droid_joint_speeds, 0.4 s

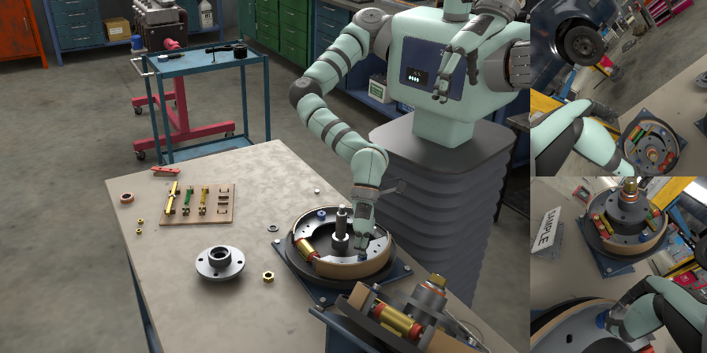R joints 71 12 -84 80 54 -68 86, 451 128 96, 0 1 -100, 86 51 1, 4, tips 13 28 104, 13 50 105, 5 38 52. L joints 101 86 -60 108 126 -107 81, 444 280 528, 0 0 -100, -100 0 0, 81, tips 13 10 103, 18 -89 104, 3 -90 105. Torso joints 364. Base. Camera 1151 668 814, -53 -68 -51, -77 63 -3

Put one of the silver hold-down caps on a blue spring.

[0.00, 0.00, 0.00, 0.00, 0.00, 0.00, 0.00, 0.93, -0.004, -0.034, 0.009, -0.005, 0.036, 0.013, 0.000, 0.000, 0.000, 0.00, 0.00, 0.00, 0.00, 0.00, 0.00, 0.00, 0.00, 0.000, 0.000, 0.000, 0.000, 0.000, 0.000, 0.000, 0.000, 0.000, 0.000, 0.000, 0.000, 0.000]
